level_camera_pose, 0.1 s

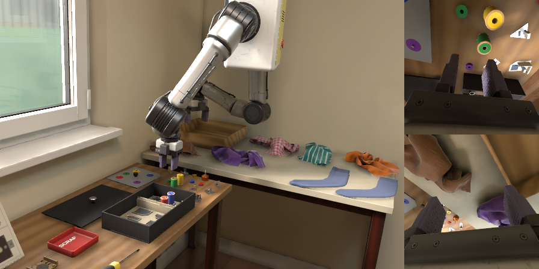R -3 440 1904, -1 100 0, 79 1 61, 94. L -102 541 1510, 0 100 0, 90 0 -44, 40. Base. Camera 638, 2 26 97, 100 -6 0
R499610726499600500579501561094 L475635628500600500590500456040 B500500500

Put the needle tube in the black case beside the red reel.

L474635641500600500590500456040
